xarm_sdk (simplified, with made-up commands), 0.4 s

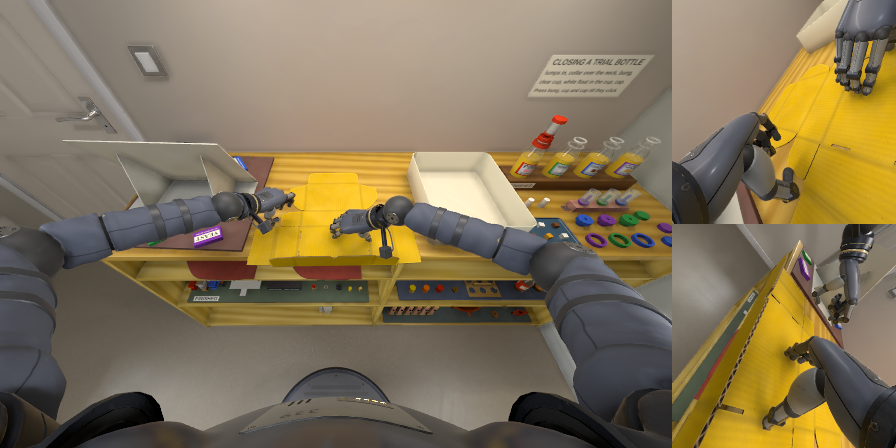R 549 -49 854, 27 -2 -96, 15 99 2, 96, tips 12 -10 123, 19 102 125, 4 101 125, -13 103 122, -28 101 104. L 615 169 894, 25 -9 -96, -76 60 -26, 29, tips 16 -17 107, 16 -77 107, 6 -44 75, -10 -40 66, -22 -39 60. Base. Head 0 52. Camera 121 0 1461, 62 0 -78, 0 -100 0
right.set_servo_cartesian([548.7, -49.0, 854.3, 178.6, 15.7, 170.8])
right.set_gripper_position(850)
right.move_thumb(12.2, -10.0, 123.4)
right.move_index(18.8, 101.6, 125.4)
right.move_middle(3.9, 101.3, 125.5)
right.move_ring(-12.5, 102.7, 121.8)
right.move_little(-27.8, 101.5, 103.9)
left.set_servo_cartesian([615.2, 169.1, 893.6, -165.0, 4.5, -126.8])
left.set_gripper_position(256)
left.move_thumb(16.1, -16.7, 106.7)
left.move_index(16.0, -77.5, 107.3)
left.move_middle(6.3, -43.7, 74.5)
left.move_ring(-10.0, -40.0, 66.3)
left.move_little(-21.6, -39.1, 60.1)
base.move(0.0, 0.0, 0.0)
head.move(0.0, 51.7)

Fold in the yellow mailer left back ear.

right.set_servo_cartesian([548.6, -52.4, 837.1, 179.8, 15.0, 171.0])
right.set_gripper_position(834)
right.move_thumb(14.8, -6.9, 124.3)
right.move_index(21.3, 101.9, 125.8)
right.move_middle(3.9, 101.1, 125.5)
right.move_ring(-12.4, 102.2, 121.6)
right.move_little(-28.3, 101.1, 104.2)
left.set_servo_cartesian([646.6, 178.3, 870.4, -164.9, 5.1, -131.7])
left.move_index(15.7, -77.9, 107.9)
left.move_middle(6.6, -43.6, 74.6)
left.move_ring(-9.4, -40.0, 66.0)
left.move_little(-21.4, -39.1, 60.1)
head.move(0.1, 51.6)
